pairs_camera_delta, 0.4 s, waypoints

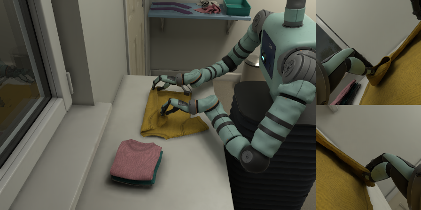R -15 -79 1328, -69 56 46, -72 -60 -35, 0, tips 14 34 104, 18 47 104, 4 40 106. L 22 33 1140, -70 55 45, 71 61 36, 0, tips 11 -31 106, 16 -40 105, 5 -38 105. Base. Camera 1542, 1 -82 -58

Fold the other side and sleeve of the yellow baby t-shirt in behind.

R: position x=+3 y=+5 z=+3 rotation rx=+0.4 ry=-1.6 rz=+2.3 thumb thumb_x=+1 thumb_y=+13 thumb_z=-5 index index_x=-1 index_y=-7 index_z=-3 middle middle_x=+0 middle_y=-6 middle_z=-3 | L: position x=+7 y=+12 z=+8 rotation rx=+0.1 ry=-1.4 rz=+2.0 grip=+1 thumb thumb_x=+3 thumb_y=-23 thumb_z=-8 index index_x=+1 index_y=+11 index_z=-5 middle middle_x=-1 middle_y=+6 middle_z=-3 | base forward=+0 left=+0 turn_left=+0.0
